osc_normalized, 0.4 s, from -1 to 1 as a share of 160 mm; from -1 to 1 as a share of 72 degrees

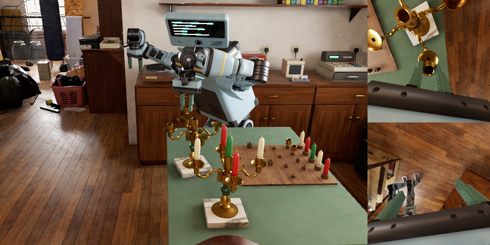R 320 -388 234, 0 0 -100, 0 -100 0, 110. L 527 370 234, 2 4 -100, 51 -86 -2, 25. Base. Camera 1362 1376 702, -58 -72 -38, -78 63 1

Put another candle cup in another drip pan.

[0.000, 0.000, 0.000, 0.000, 0.000, 0.000, -1.00, -0.002, 0.004, -0.027, 0.000, 0.000, 0.000, 0.99, 0.000, 0.000, 0.000]
